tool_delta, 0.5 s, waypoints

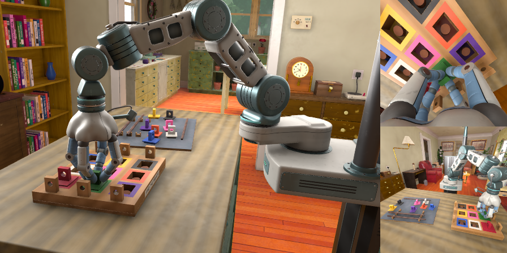R -212 338 688, 0 100 0, -18 0 -98, 1, tips 0 -8 156, 20 0 157, 0 12 156, -21 0 156. Base. Camera 396, 1 29 96, 100 -4 0

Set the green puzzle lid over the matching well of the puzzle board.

R500502499500500500510t500494500i506500500m500506500r494500500 B500500500
